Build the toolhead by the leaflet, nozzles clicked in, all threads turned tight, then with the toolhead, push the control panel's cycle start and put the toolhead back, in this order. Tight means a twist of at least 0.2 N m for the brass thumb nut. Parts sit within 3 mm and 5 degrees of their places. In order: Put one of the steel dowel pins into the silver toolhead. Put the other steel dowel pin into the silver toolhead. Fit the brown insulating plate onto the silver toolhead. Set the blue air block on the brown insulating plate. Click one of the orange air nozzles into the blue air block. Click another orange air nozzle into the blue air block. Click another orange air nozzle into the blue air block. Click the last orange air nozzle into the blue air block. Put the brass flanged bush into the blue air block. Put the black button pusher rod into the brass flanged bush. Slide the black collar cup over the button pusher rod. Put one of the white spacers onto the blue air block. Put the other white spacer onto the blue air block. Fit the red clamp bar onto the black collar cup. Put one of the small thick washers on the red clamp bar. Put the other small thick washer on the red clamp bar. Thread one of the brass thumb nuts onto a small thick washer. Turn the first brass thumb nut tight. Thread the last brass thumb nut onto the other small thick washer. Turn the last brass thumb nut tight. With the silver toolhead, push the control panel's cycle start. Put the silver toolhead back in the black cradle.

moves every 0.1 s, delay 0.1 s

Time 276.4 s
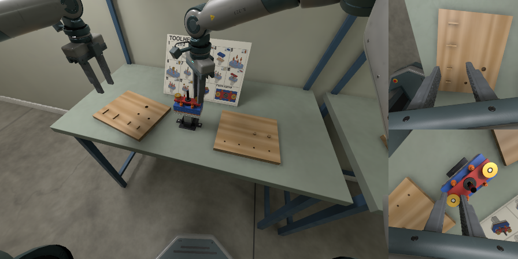C549 R505600376500600500469500595025e570503328 L413592382500600500527500596052e368531310 E502549

R500499499500552499500
hold
hold
hold
hold
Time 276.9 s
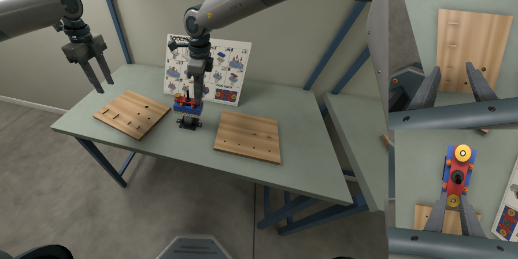C549 R505600375500600500524500597025e565497325 L413592382500600500527500596052e368531310 E502549

hold
R501500498500500500510
hold
hold
hold
R502499499500488500500
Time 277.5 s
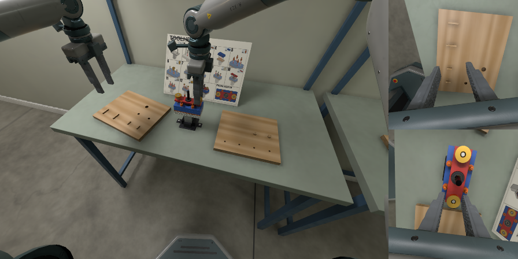C549 R505601375501600500524500597035e565497325 L413592382500600500527500596052e368531310 E502549

R501499499500466501500
R501499499500445501500
R501499499500432500500
R502499499500427500500
R501499499500426500500e513522510
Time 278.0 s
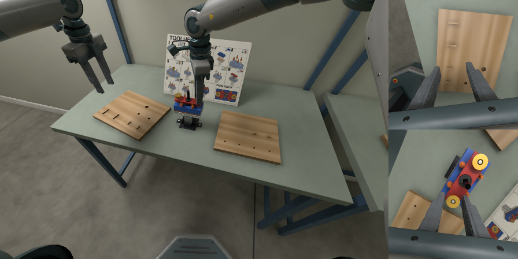C549 R505601375500600500476500597035e569502327 L413592382500600500527500596052e368531310 E502549

R501499499500426500500
R501499499500426500500
R501499499500426501500
R502499499500426501500
R501499499500426501500
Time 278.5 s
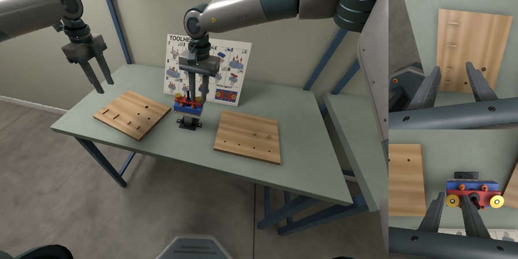C549 R505601375500600500404500530035e574510331 L413592382500600500527500596052e368531310 E502549

R501499499500426500500e505519506
R501499498500426500500
R501499498500426500500
R501499498500426500500
R502499499500426500500
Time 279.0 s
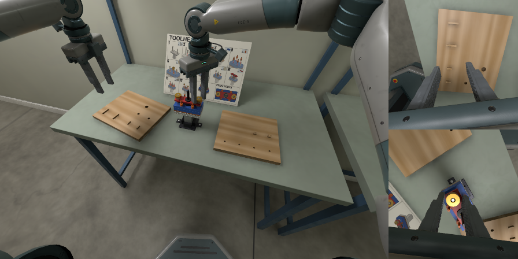C549 R505600375500600500426500433035e578517333 L413592382500600500527500596052e368531310 E502549

R501499499500425500500e502516505
R501499499500425500500
R501499499500426500500
R501499499500426500500
R501499499500426500500
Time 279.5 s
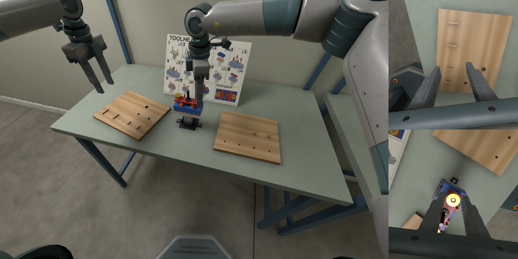C549 R505600375500600500520500402035e580523335 L413592382500600500527500596052e368531310 E502549

R501499499499426500500e499513503
R501499499500426500500
R501499499500426500500
R501499498500425500500
R502499498500425500500
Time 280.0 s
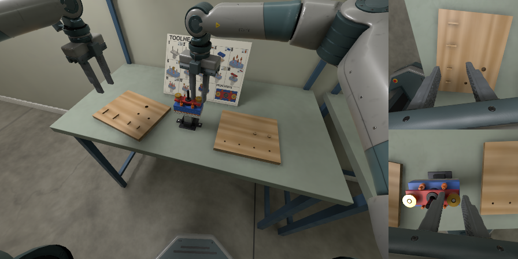C549 R505600375500600500594500466035e581528336 L413592382500600500527500596052e368531310 E502549

R502499499500426500500e498510503
R501499499500426500500
R501499499500438500500
R501499499500460500500
hold
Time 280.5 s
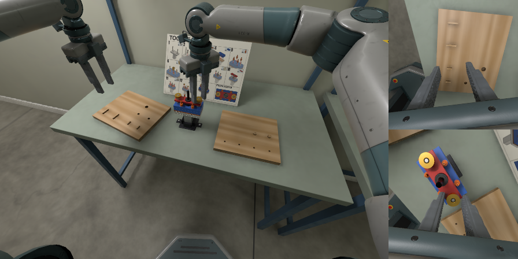C549 R505600375500600500578500562035e582532336 L413592382500600500527500596052e368531310 E502549

hold
hold
hold
R501499498501500500465
hold
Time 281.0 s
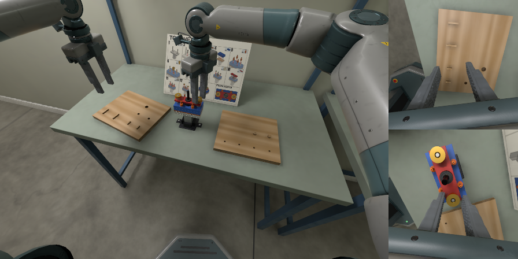C549 R505600375500600500567500574034e582533337 L413592382500600500527500596052e368531310 E502549

hold
R501499499500500500500
R501499499500504500500
R501499499500523500500
R501499499500545500500
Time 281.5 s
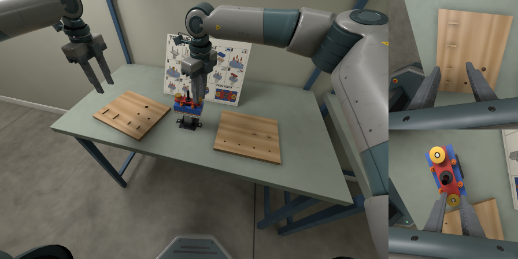C549 R505600375500600500567500574026e582533336 L413592382500600500527500596052e368531310 E502549

R501499499500563500500e496492499
R501499499500571500500
R501499499500573500500
R501499499500574500500
R501499499500574500500
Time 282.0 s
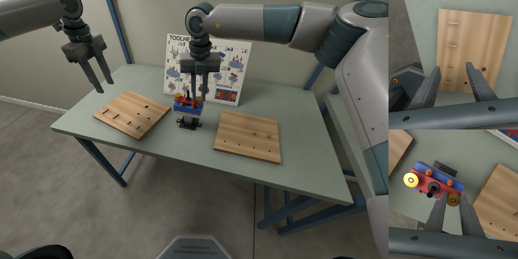C549 R505600375500600500600500505026e581529336 L413592382500600500527500596052e368531310 E502549

R501499499500574500500e495490499
R501499499500574499500
R501499499500575499500
R501499498500575499500
R501499498501575500500e495489498
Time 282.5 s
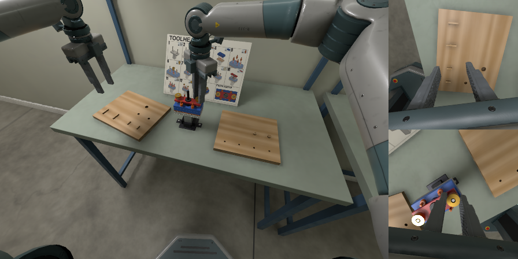C549 R505600375500600500547500412026e580525335 L413592382500600500527500596052e368531310 E502549

R501499499501574500500
R501499499501574500500e494486497
R501499499501574500500
R501499499501574500500
R501499499500574500500e492485496
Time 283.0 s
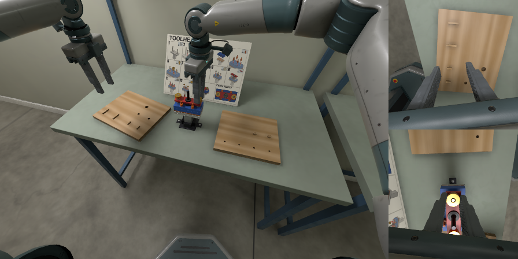C549 R505600375500600500448500415026e579520334 L413592382500600500527500596052e368531310 E502549

R501499499500574500500
R501499498500575500500
R501499498501575500500
R501499498501574500500
R501499499500574500500
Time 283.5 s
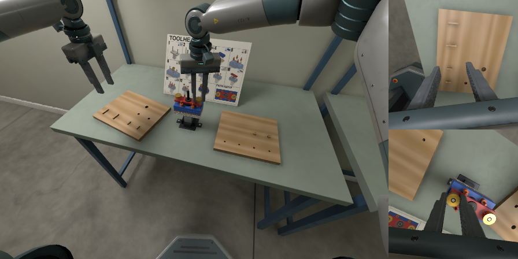C549 R505600375500600500400500491025e576513332 L413592382500600500527500596052e368531310 E502549

R501499499500574500500e485482494
R501499499500574500500
R501499499500574499500
R501499499500575499500
R501499499500575499500
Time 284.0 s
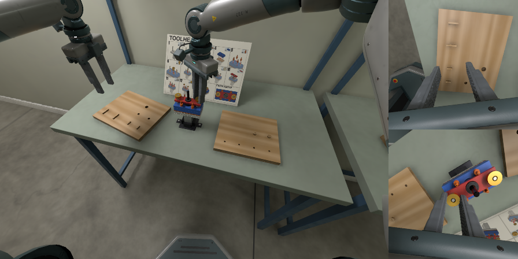C549 R505601375500600500441500581025e572505329 L413592382500600500527500596052e368531310 E502549

R501499499500571500500
R501499499500551500500
R501499499500529500500
hold
hold
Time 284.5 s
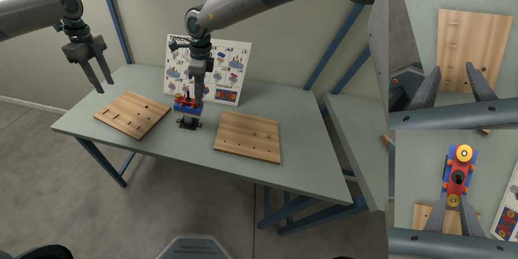C549 R505601375500600500523500597025e566498326 L413592382500600500527500596052e368531310 E502549

hold
hold
R501499499500500500510
hold
hold
hold
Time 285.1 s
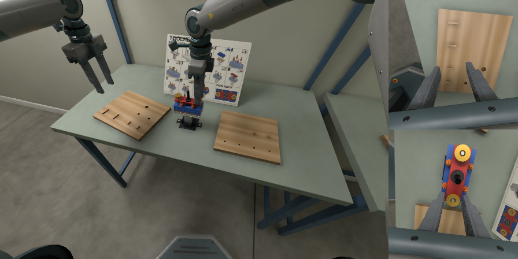C549 R505601375500600500524500597035e566498325 L413592382500600500527500596052e368531310 E502549

R501499498500488500500
R501499498500466500500
R501499499500446500500
R501500499500434500500
R501499499500430500500
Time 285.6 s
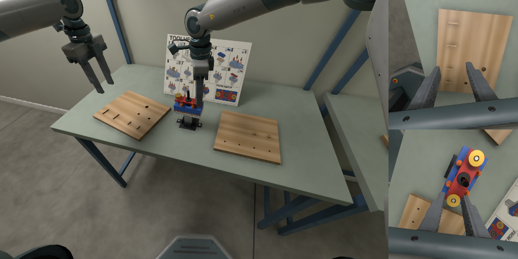C549 R505600375500600500487500599035e568501327 L413592382500600500527500596052e368531310 E502549

R501499499500429500500
R501498499500428500500e511521508
R501499499500428500500
R501499499500428501500
R501499499500428501500
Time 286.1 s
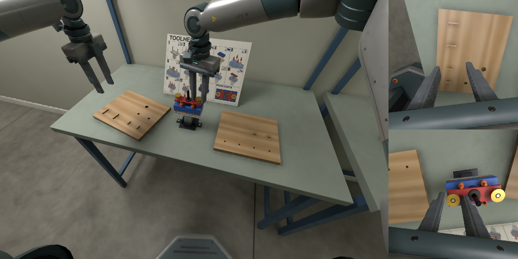C549 R505600375501600500410501543035e574508330 L413592382500600500527500596052e368531310 E502549

R501499499500428501500
R501499499500428500500e505518506
R501499499500428500500
R500499499500428500500
R500499498500428500500
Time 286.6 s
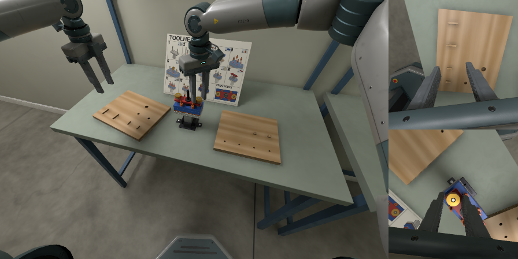C549 R505600375500600500415500447035e577515332 L413592382500600500527500596052e368531310 E502549

R501499499500428500500
R501499499500428500500e501515505
R501499499500428500500
R501499499500428500500
R501499498499428500500
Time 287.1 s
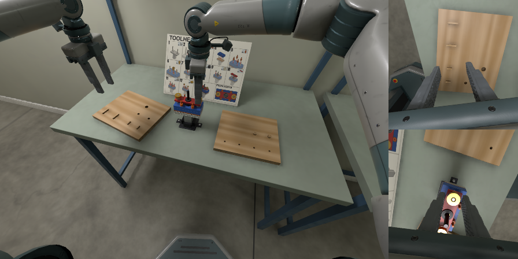C549 R505600375500600500499500400035e579522334 L413592382500600500527500596052e368531310 E502549

R501499499499428500500
R501499499499428500500e500513503
R501499499500440500500
R501498499500461500500
hold
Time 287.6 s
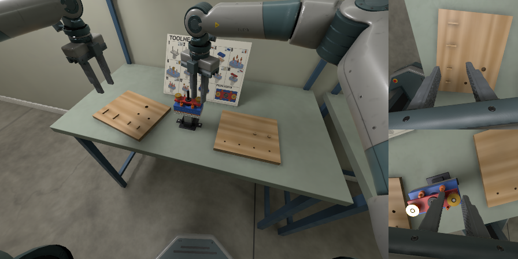C549 R505600375500600500577500436035e580527335 L413592382500600500527500596052e368531310 E502549

hold
hold
hold
R501500498500500500465
hold
hold
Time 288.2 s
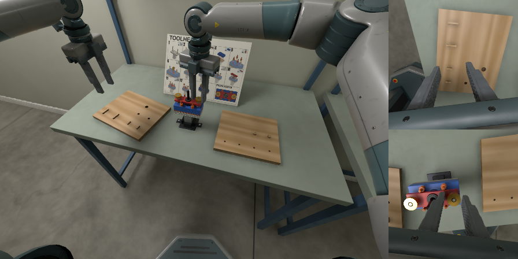C549 R505600375501600500586499449034e580527336 L413592382500600500527500596052e368531310 E502549

hold
R500499499500504501500
R500499499500522500500
R500499499500543500500
R500499499501560500500
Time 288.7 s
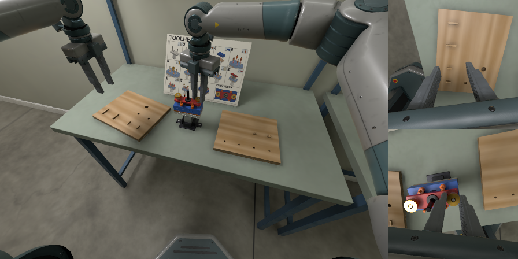C549 R505600375500600500583499444025e580527336 L413592382500600500527500596052e368531310 E502549

R501500499501567500500e497490498
R501500499501569500500
R501499499501570500500
R500499499500570500500
R500499499501570500500
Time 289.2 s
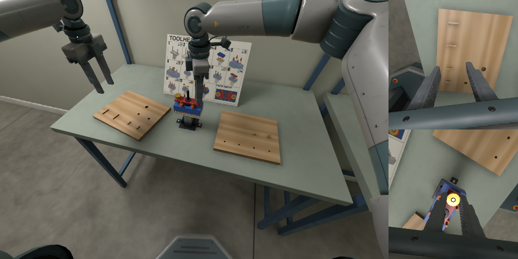C549 R505600375501600500510500400025e579523335 L413592382500600500527500596052e368531310 E502549

R500499499501570501500e495488497
R501499499501570501500
R501499499501570500500
R501499499500570500500e492485496
R501499499500571500500
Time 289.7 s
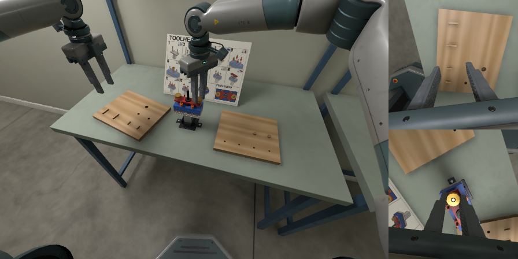C549 R505600375500600500417500444025e578518333 L413592382500600500527500596052e368531310 E502549

R500499498500571500500
R500499498501571500500
R500499498501570500500
R500499499500570500500
R500499499500571500500e485483494
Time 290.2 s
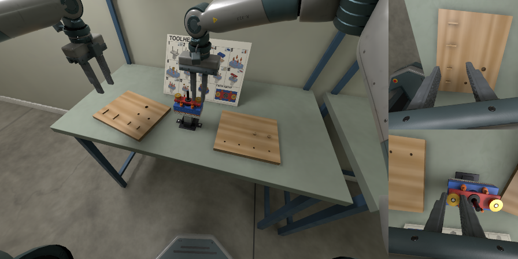C549 R505600375500600500404500528025e575511331 L413592382500600500527500596052e368531310 E502549

R501499499500571500500
R501499499501571500500
R501498499501571500500
R501498499500567500500
R501498500500549500500
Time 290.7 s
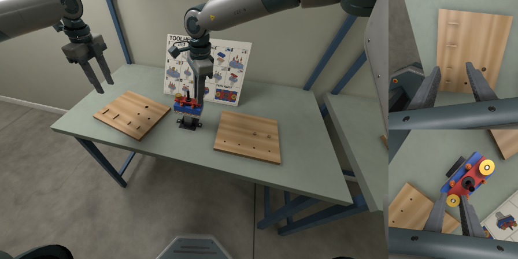C549 R505600375500600500479500598027e570503328 L413592382500600500527500596052e368531310 E502549

R501498500500528500500
hold
hold
hold
hold
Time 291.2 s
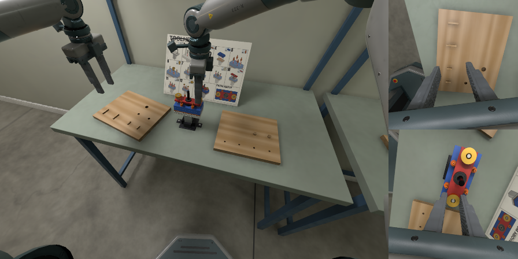C549 R505600375500600500512500599025e567500326 L413592382500600500527500596052e368531310 E502549

R501499499500500500510
hold
R501499498
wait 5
R502499499
hold
hold
R502499498500479500500
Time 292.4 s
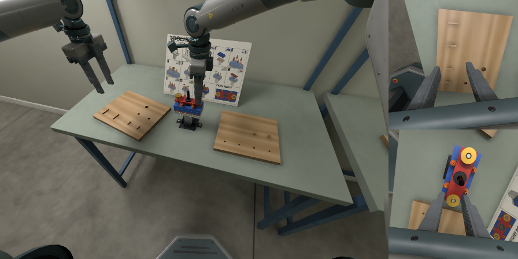C549 R505600375500600500512500599035e567500326 L413592382500600500527500596052e368531310 E502549

R503499498500457500500
R503499498500438501500
R503500499500435501500
R503500499500452500500
R501499499500473500500
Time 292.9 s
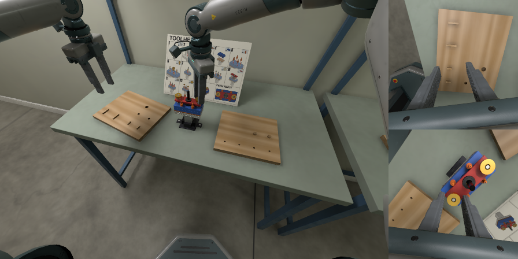C549 R506600375500600500459500591035e572504328 L413592382500600500527500596052e368531310 E502549

R501499498
hold
hold
hold
R501499499500500500465
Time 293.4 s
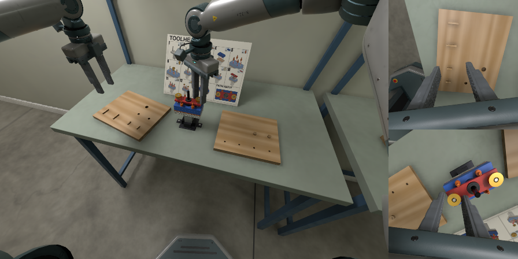C549 R506600375500600500439500579035e573506329 L413592382500600500527500596052e368531310 E502549

R501499499
hold
hold
R501499499501508500500
R501499499501523500500
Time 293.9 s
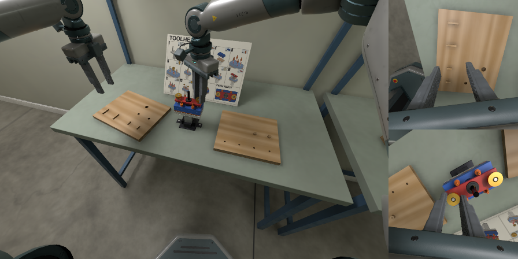C549 R506600375501600500439501579026e573506329 L413592382500600500527500596052e368531310 E502549

R501499498501529500500e492493497
R501499498500523500500
R502499498
hold
hold
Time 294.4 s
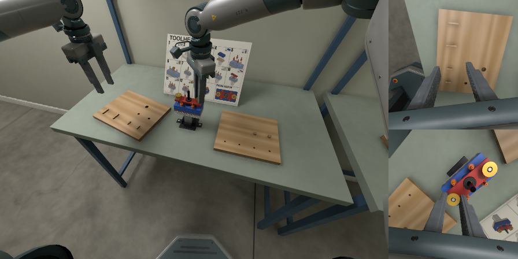C549 R506600375500600500462500592025e571503328 L413592382500600500527500596052e368531310 E502549

hold
R502499498500501500510
hold
R501499499
hold
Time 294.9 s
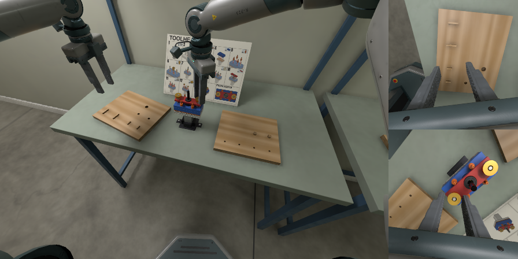C549 R506600375500600500463500593035e571503328 L413592382500600500527500596052e368531310 E502549

hold
hold
hold
R501497498
R502489497
R503480496500496500500
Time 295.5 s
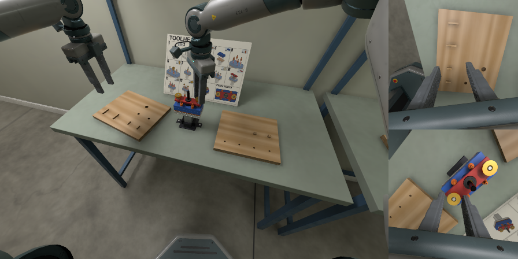C549 R506600375500600500463500593035e571503328 L413592382500600500527500596052e368531310 E502549

R506478492500480500500
R508482488500463500500
R511489485500449500500
R513492483500443501500
R513494482500441501500e524509500
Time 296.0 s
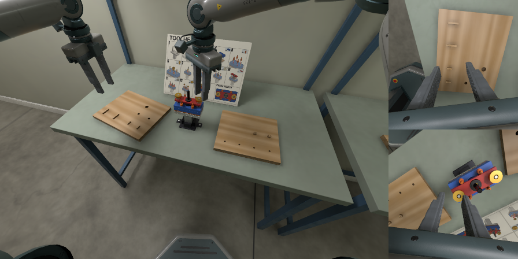C549 R508594372500600501436500577035e576502327 L413592382500600500527500596052e368531310 E502549

R513493481500441500500
R513493481500441500500
R513493481500441500500
R514494481499441500500
R514494481499441500500
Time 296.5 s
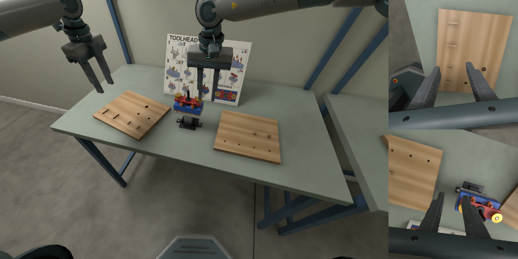C549 R513591365500600501400500505035e587504326 L413592382500600500527500596052e368531310 E502549

R514493481499441500500
R513493481500441500500e519510499
R513493481500441500500e519510498
R513493481500441500500e518509498
R513493481500441500500e518512498
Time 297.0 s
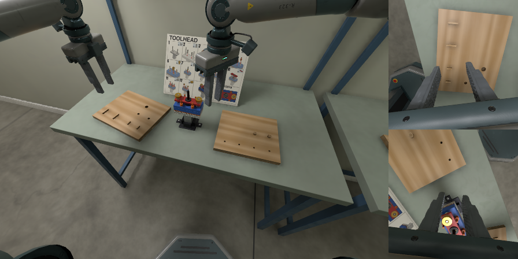C549 R518589358500600500429500430035e596509325 L413592382500600500527500596052e368531310 E502549

R513493481500441500500e517512498
R514494481499441500500e517513498
R514494481499441500500e516512498
R514493481499441500500
R513493481500441500500
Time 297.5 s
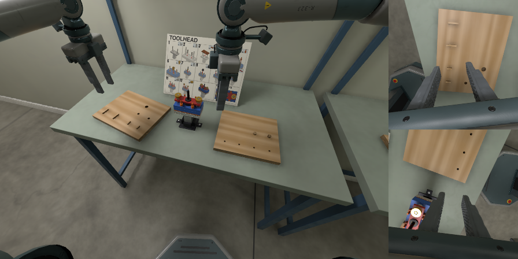C549 R523586351500600500503500400035e604513324 L413592382500600500527500596052e368531310 E502549

R513494481500441500500
R513494481500441500500e514511497
R513494481500441500500
R513493481500440499500
R513493481499441499500
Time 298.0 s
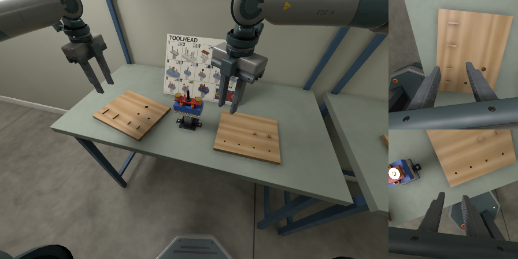C549 R528584344500600500575501434035e610517322 L413592382500600500527500596052e368531310 E502549

R513493482499444499500
R510496487499459500500e509508498
R506498492e505503498
Re501501500
hold
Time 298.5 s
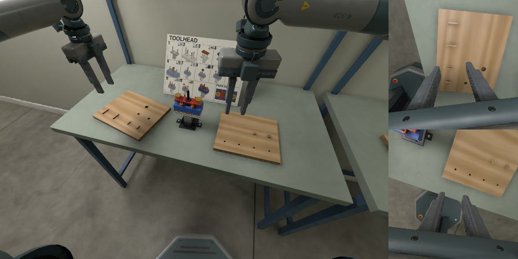C549 R532582338500600500600500496035e615521321 L413592383500600500527500596052e368531310 E502549

hold
hold
hold
B499500499
B492502493
